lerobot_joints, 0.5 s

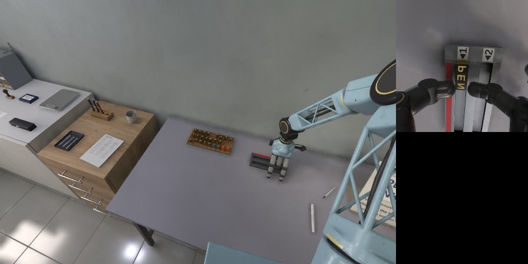R joints 20 49 23 106 -39 32 -146, 711 -36 780, 3 -4 -100, -100 7 -3, 17, tips 0 -22 158, 30 103 172, 0 18 160, -30 103 172. Torso joints 493. Camera 18 224 1645, 67 17 -72, 25 -97 0
{"j1.pos": 20.0, "j2.pos": 49.3, "j3.pos": 23.2, "j4.pos": 105.8, "j5.pos": -39.2, "j6.pos": 31.7, "j7.pos": -146.4, "grip.pos": 11, "thumb_x.pos": 0.0, "thumb_y.pos": -21.7, "thumb_z.pos": 158.1, "index_x.pos": 30.3, "index_y.pos": 102.9, "index_z.pos": 172.0, "middle_x.pos": 0.0, "middle_y.pos": 18.2, "middle_z.pos": 160.1, "ring_x.pos": -30.3, "ring_y.pos": 103.4, "ring_z.pos": 172.0, "t1.pos": 492.7}

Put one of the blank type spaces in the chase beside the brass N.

{"j1.pos": 14.6, "j2.pos": 45.5, "j3.pos": 20.7, "j4.pos": 104.6, "j5.pos": -29.5, "j6.pos": 35.4, "j7.pos": -126.7, "grip.pos": 10, "thumb_x.pos": 0.0, "thumb_y.pos": -20.7, "thumb_z.pos": 158.1, "index_x.pos": 30.3, "index_y.pos": 124.2, "index_z.pos": 157.4, "middle_x.pos": 0.0, "middle_y.pos": 17.8, "middle_z.pos": 160.1, "ring_x.pos": -30.3, "ring_y.pos": 122.8, "ring_z.pos": 158.3, "t1.pos": 492.6}
